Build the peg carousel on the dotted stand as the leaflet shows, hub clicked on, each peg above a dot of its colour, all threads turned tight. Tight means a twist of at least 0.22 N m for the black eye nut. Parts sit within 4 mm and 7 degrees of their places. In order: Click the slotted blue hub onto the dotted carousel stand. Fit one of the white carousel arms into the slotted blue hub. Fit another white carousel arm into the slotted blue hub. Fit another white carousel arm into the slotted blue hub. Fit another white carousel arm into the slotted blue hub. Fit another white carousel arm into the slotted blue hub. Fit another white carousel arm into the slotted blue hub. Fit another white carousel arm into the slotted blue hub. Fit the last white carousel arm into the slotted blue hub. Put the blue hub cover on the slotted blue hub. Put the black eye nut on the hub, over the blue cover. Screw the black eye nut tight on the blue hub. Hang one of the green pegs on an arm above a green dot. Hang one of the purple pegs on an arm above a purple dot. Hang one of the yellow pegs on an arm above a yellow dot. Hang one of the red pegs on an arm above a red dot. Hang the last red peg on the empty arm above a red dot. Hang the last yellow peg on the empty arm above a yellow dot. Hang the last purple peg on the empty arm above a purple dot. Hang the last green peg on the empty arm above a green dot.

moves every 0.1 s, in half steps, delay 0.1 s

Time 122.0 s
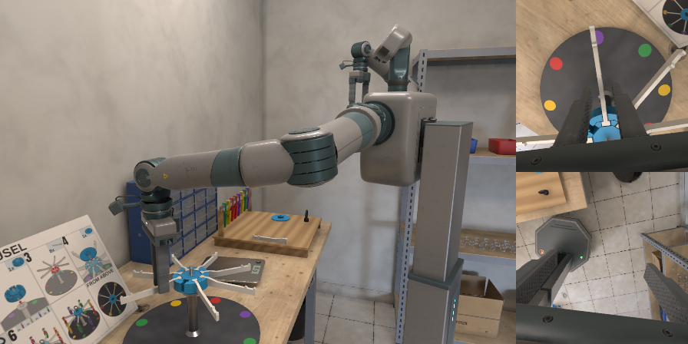C511 R615508666500600500563500578128e683480698 L443604440500600500450500586030e524524415

L538434570500512500500
L551442596500518500500
L561460612500520500500e498498500
L566484622500522498500e491498504
L570504627502524498500e482498510
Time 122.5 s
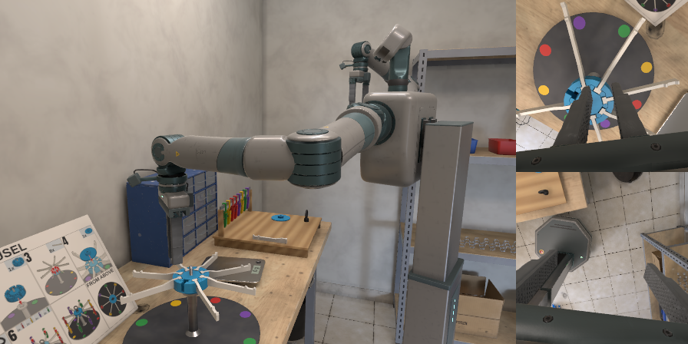C511 R615508666500600500563500578128e683480698 L449593451499600500457500590030e526524414

L568516629502524498500e471496516
L568522629502524498500
L570524629502524500500
L570524629502524500500
L570524629502524500500
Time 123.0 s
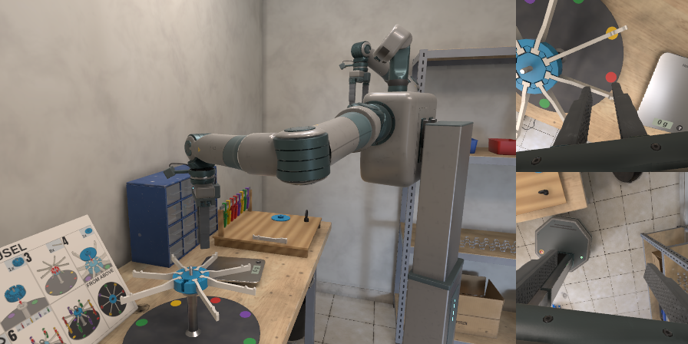C511 R615508666500600500563500578128e683480698 L463595480499600499474501597030e520522417

L570524629502524498500
L570526629502524498500
L570526629502524498500
L570526629504524497500
L570526629504524497500
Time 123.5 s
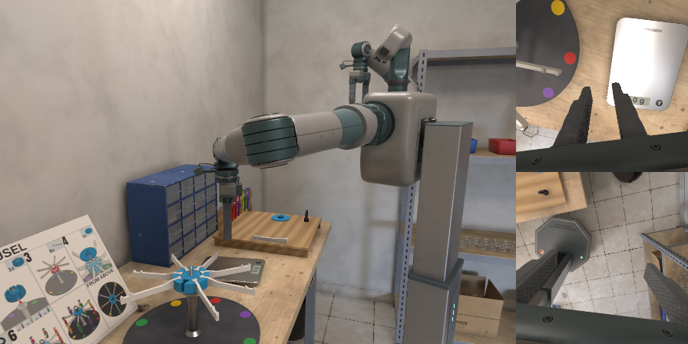C511 R615508666500600500563500578128e683480698 L476600504499600499489501599030e504517428

Re498502500 L570526627502524500500e397476620
L570526627502524500500e399480638
L568524627502524500500e403478651
L570524627502524500500
L572524627502524500500
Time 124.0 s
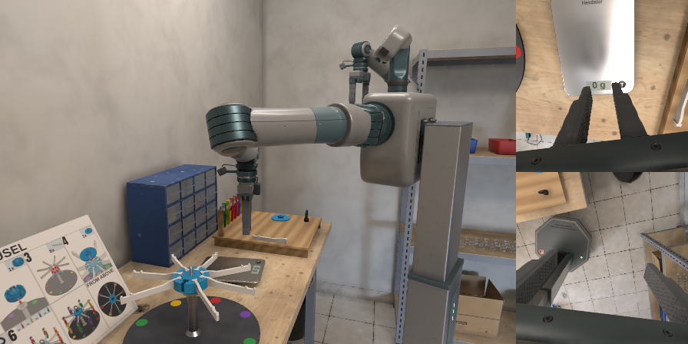C511 R615508666500600500563500578128e683480698 L491606534499600499508501600030e483512454

L575526622502524498500
L579526621502524498500e449516675
Re494502501 L579526613502522500500e462518670
L578530599502520500500e476524660
L568534578502516500500
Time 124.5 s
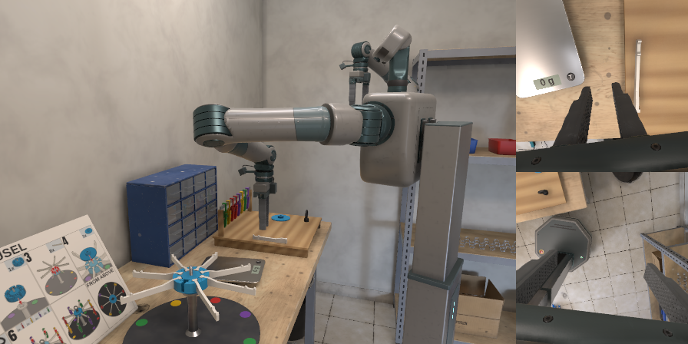C511 R615508666500600500563500578128e683480698 L506612559500600499525501597030e469514490

L549540554502512500500
L530536531502508500500
hold
hold
L502502498
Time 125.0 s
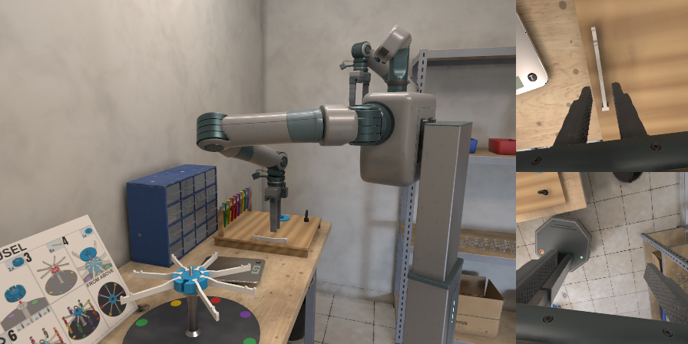C511 R615508666500600500563500578128e683480698 L515619571500600499533501594030e467520509

hold
hold
hold
hold
L499500496
L499500494
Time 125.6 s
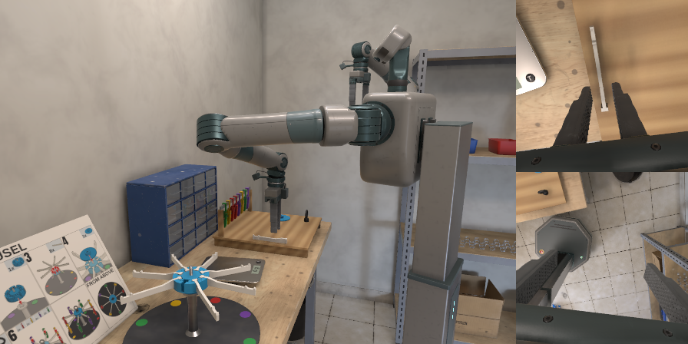C511 R615508666500600500563500578128e683480698 L515619571500600500533500594030e467520509

hold
hold
hold
hold
L500516500
L500532500
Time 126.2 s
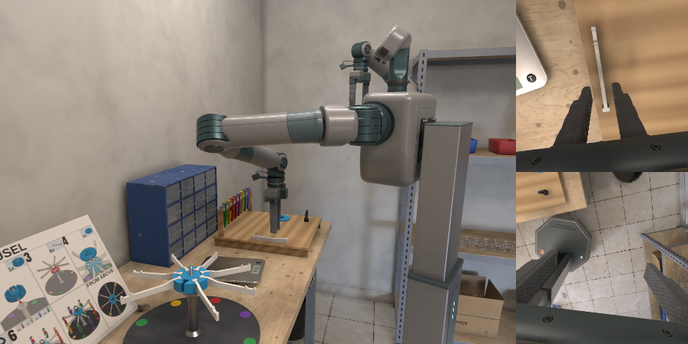C511 R615508666500600500563500578128e683480698 L515620571500600500533500594030e467520508

L500546500
L500548498
L500540498
L500530498
hold
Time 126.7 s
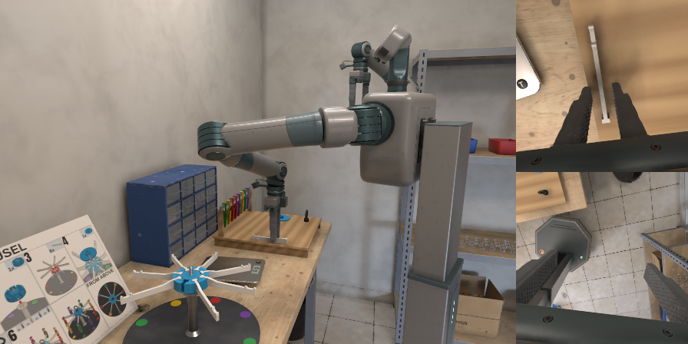C511 R615508666500600500563500578128e683480698 L515628571500600500533500594030e468526509

L502508498
Le498496502
hold
hold
hold
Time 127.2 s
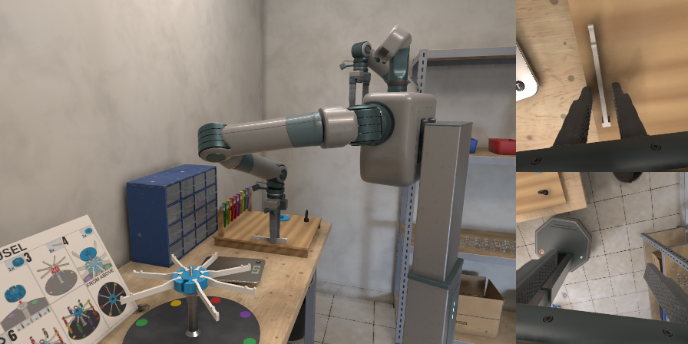C511 R615508666500600500563500578128e683480698 L515630571500600500533500594030e468527510

L502498498500500500470
hold
hold
hold
L499488496500498500500
L494470491
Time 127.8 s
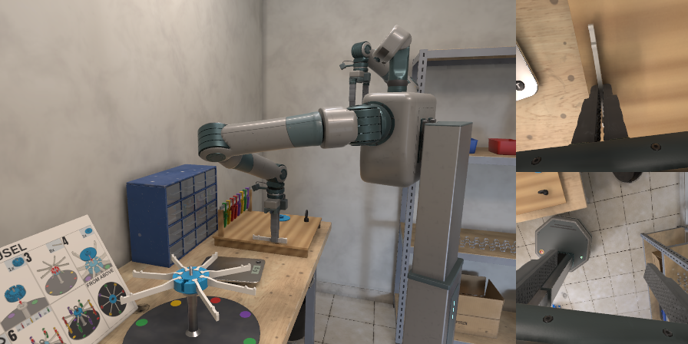C511 R615508666500600500563500578128e683480698 L515630571500600500533500594005e468527510

L481454477500492500500
L465448458500484500500
L448450433500474500500e504456395
L436454413500466500500
L431456397500462500500
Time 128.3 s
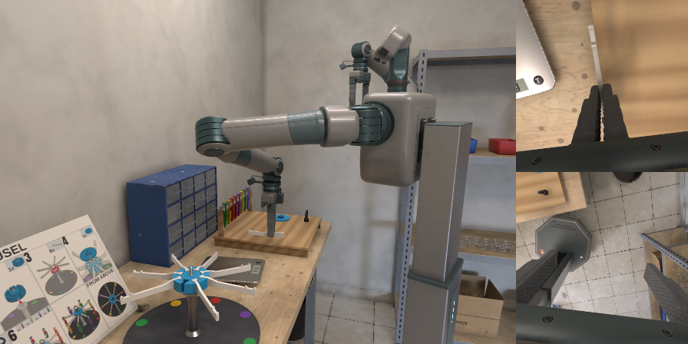C511 R615508666500600500563500578128e683480698 L510622566500600500526500597005e468521500

L432458389500460500500
L436458382500460500500
L442458379498460500500
L450458377498460500500e570484348
L454458377498460500500
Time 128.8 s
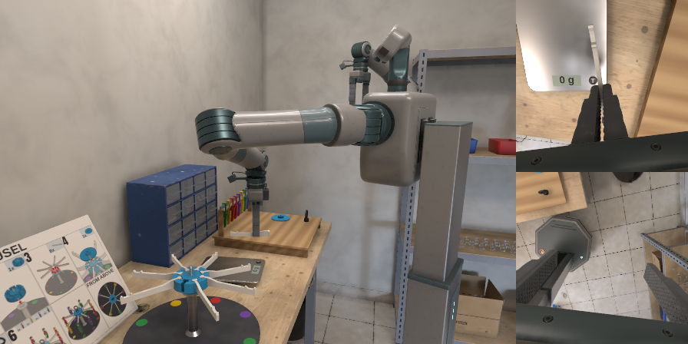C511 R615508666500600500563500578128e683480698 L496613543500600501498499600005e476516466

L455458376498458500500
L455460374498458500500
L455460374498458500500
L455458374500460500500e609522391
L457458376500460500500e610528403
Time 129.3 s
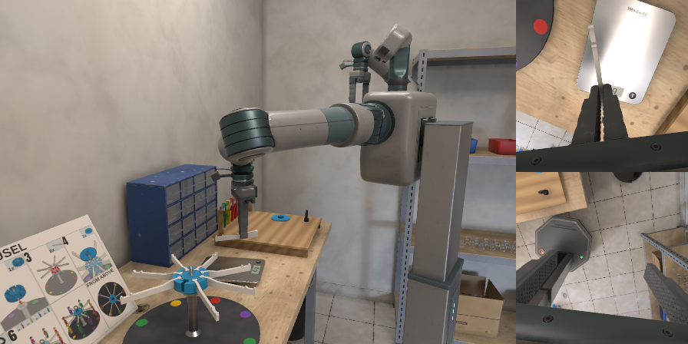C511 R615508666500600500563500578128e683480698 L486605517500600500468500595005e496515436

L457460376498460502500e604530417
L455462376498458500500e596530430
L455464374498458500500e590528442
L455464374498458500500e581528454
L457466374498460500500e570524464
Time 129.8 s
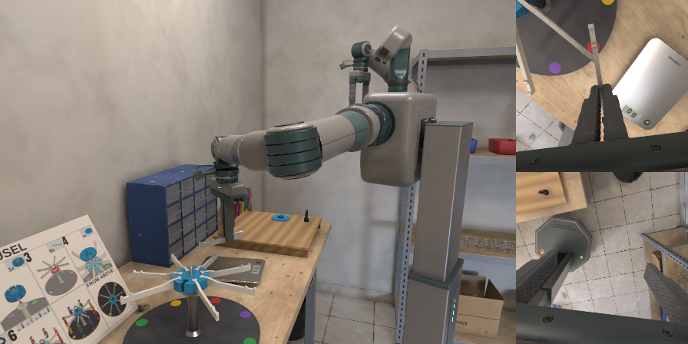C511 R615508666500600500563500578128e683480698 L476597491500600501442500581005e518521418

L455466372498460500500e563522469
L455468372498458500500
L455474372498458500500
L454482370498458500500
L452490371498458502500e525508491
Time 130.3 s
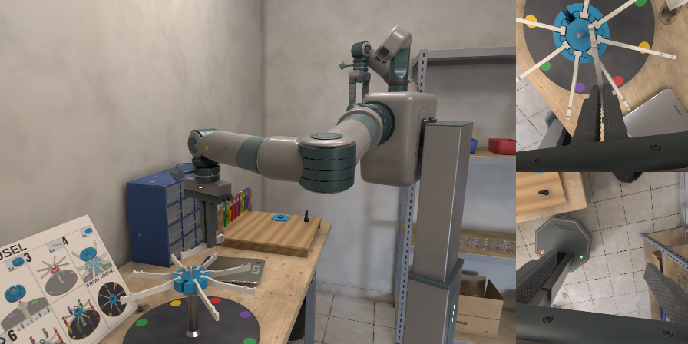C511 R615508666500600500563500578128e683480698 L467590465501600501420500560005e532526411

L453496373496458503500e521506492
L456504380496460503500e511504496
L463512393496464501500e502504500
L469524414498472500500
L478538441498480502500
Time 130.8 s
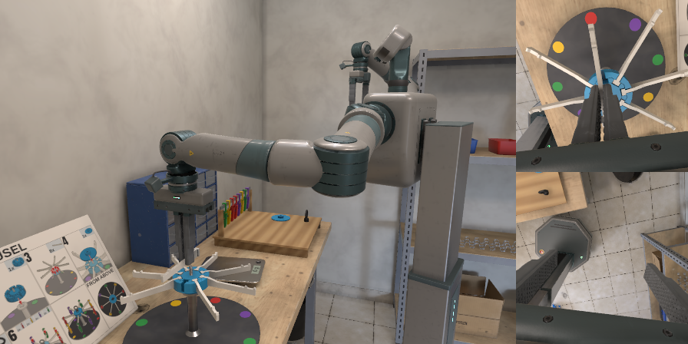C511 R615508666500600500563500578128e683480698 L457590439501600501406500535005e536527409

L487542464
L494538481498494502500
L498526490
hold
L502504500
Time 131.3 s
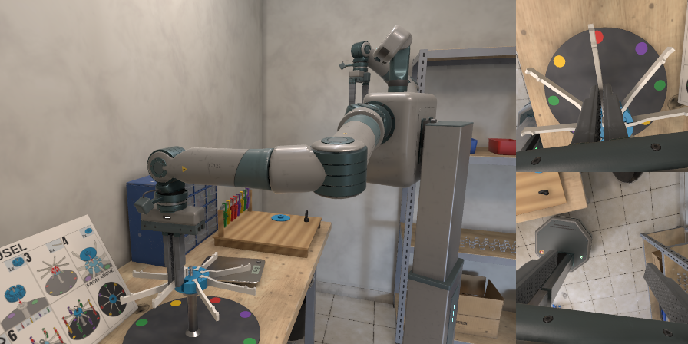C511 R615508666500600500563500578128e683480698 L454598431500600500403500526005e536527409

hold
hold
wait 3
L505496503
hold
hold
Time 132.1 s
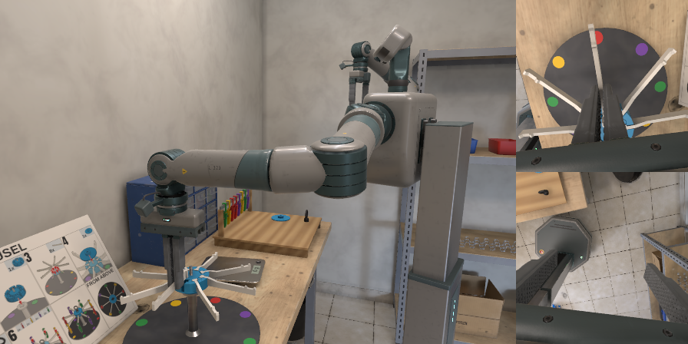C511 R615508666500600500563500578128e683480698 L454599431500600500403500526005e536527409

hold
hold
L502500500
L502504498
L502508498
L504510497
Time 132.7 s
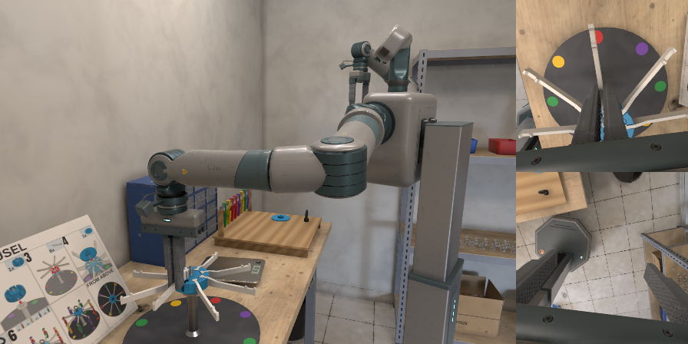C511 R615508666500600500563500578128e683480698 L454599431500600500403500526005e536527409

L504510499
L504512499
L502512502
L502512502
L502512500
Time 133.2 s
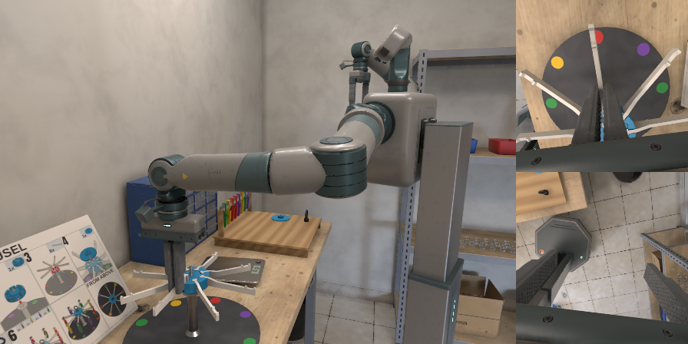C511 R615508666500600500563500578128e683480698 L454602431500600501403500526005e536527409

L502512500
L502512500
L504512499
Le498510502
hold
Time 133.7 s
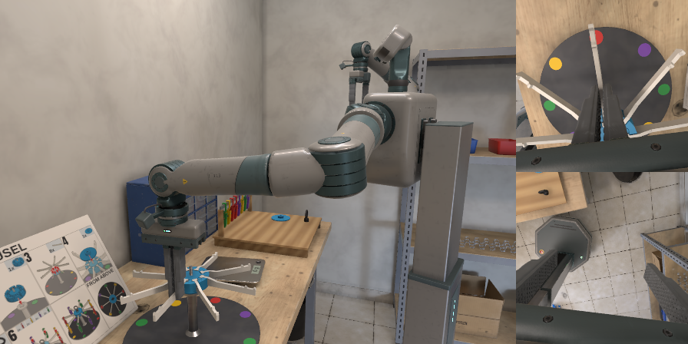C511 R615508666500600500563500578128e683480698 L454605431500600500403500526005e536527410

hold
hold
L502498500
hold
L502498500500500500540
L502498500500500500540
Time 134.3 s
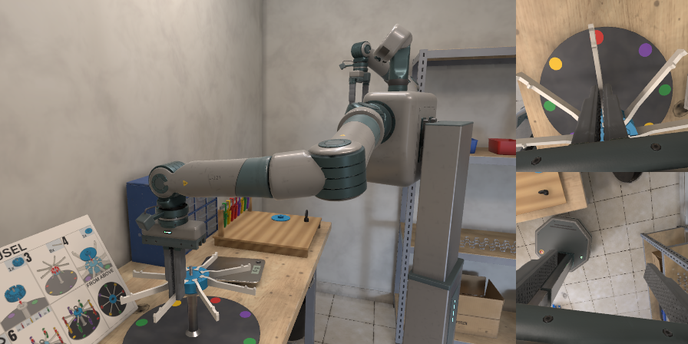C511 R615508666500600500563500578128e683480699 L454606431500600500403500526005e536529410

L502498500500500500529
hold
hold
hold
hold
hold
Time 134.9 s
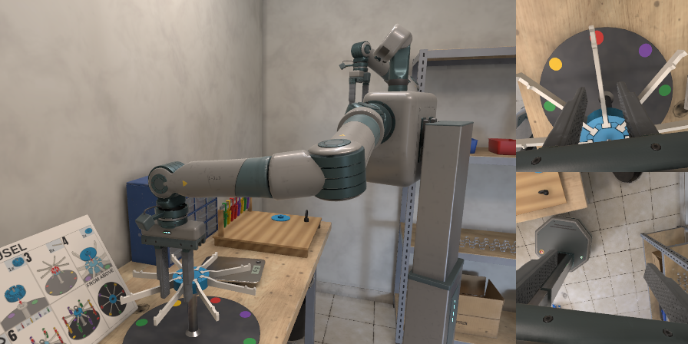C511 R615508666500600500563500578128e683480699 L454606431500600500403500526047e536529410

L505486503
L505466507
L510448522500502500500
L517436546500506500500
L527438574500508500500
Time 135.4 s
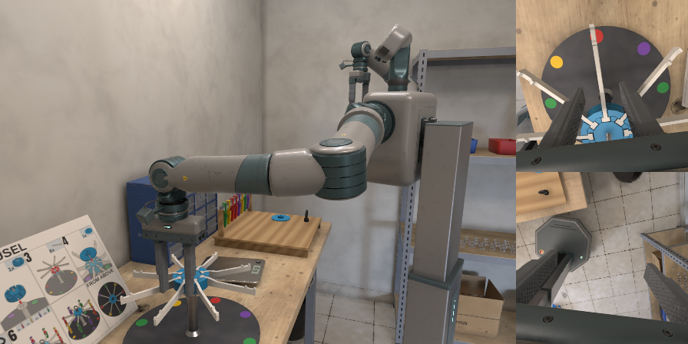C511 R615508666500600500563500578128e683480699 L454603432500600500403500526052e536528409

L536448601500512500500e494496501
L542464620500514500500e485498505
L546484632500516500500e472498512
L547500636500516498500e466496513
L547510638500516498500
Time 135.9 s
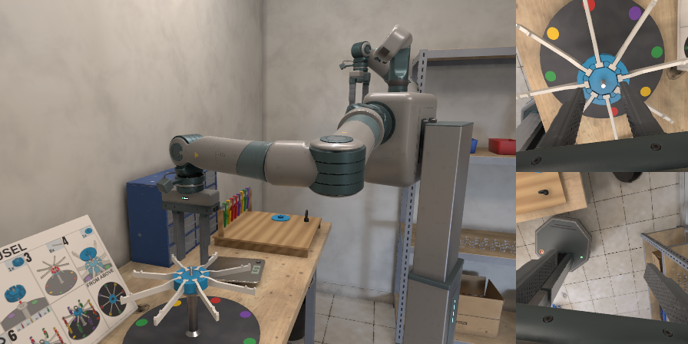C511 R615508666500600500563500578128e683480698 L461592452499600500406499534052e535527410

L547512638502516500500
L549514637502514500500
L549514637502514500500
L549516637502516498500e415476547
L547516638502516498500e407476557
